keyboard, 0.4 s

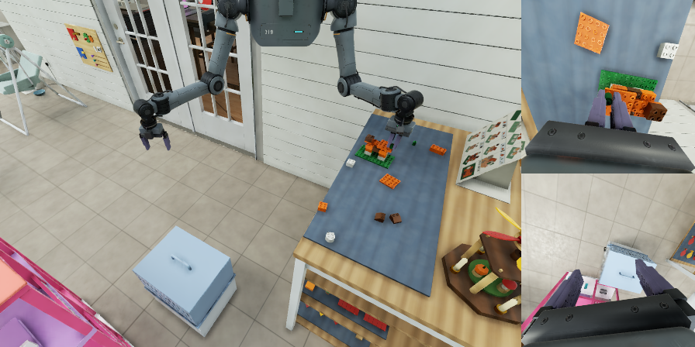R -520 781 1004, 0 100 0, 100 0 -6, 94. L 557 715 901, 0 100 0, -78 0 62, 14. Base. Camera 1698, -2 70 72, 100 2 0

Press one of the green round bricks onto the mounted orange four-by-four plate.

L> d1 f7 x14
